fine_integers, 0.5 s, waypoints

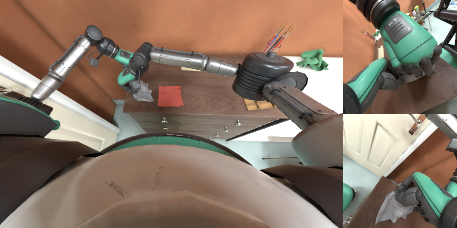R 361 221 253, 1 -4 -100, -5 100 -4, 0, tips 15 37 124, 21 50 125, 4 49 125, -12 46 122, -27 49 109. L 455 223 250, -1 -5 -100, -5 100 -5, 0, tips 16 -40 125, 22 -55 127, 4 -46 126, -13 -47 122, -28 -49 110. Base. Head 6 66. Camera 72 6 720, 38 4 -92, 10 -99 0
36137,22145,25323,-722,31317,-609,0,1467,3734,12444,2117,4998,12549,384,4854,12528,-1237,4637,12152,-2715,4889,10943,45477,22333,25025,737,-31317,766,0,1619,-3954,12529,2193,-5483,12667,447,-4630,12567,-1293,-4692,12161,-2787,-4941,10961,0,0,0,1004,11490

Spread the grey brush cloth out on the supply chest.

36069,20256,27677,-414,31385,-618,0,1623,4710,12121,2028,4265,12345,454,4680,12385,-1247,4763,12176,-2750,4974,10941,45445,20315,27576,359,-31311,622,0,1643,-5345,12066,2069,-4543,12343,471,-4325,12407,-1293,-4685,12161,-2779,-4937,10961,1,20,2,1001,11490
